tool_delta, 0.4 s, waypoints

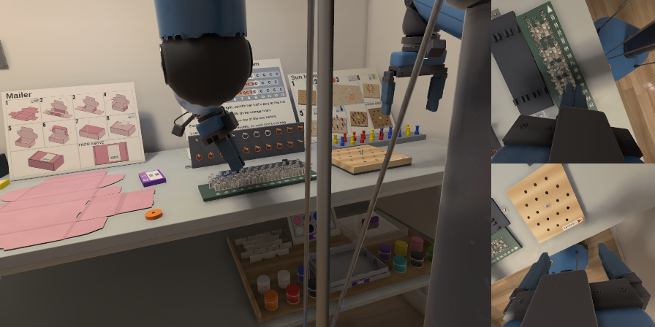R 374 87 649, 1 99 14, 100 0 -2, 94. L -36 184 621, 38 92 -5, -29 6 -96, 6. Base. Camera 250, -2 28 96, 100 8 0

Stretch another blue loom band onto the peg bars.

R500500500501499500500 L486501494526527451502 B499500500
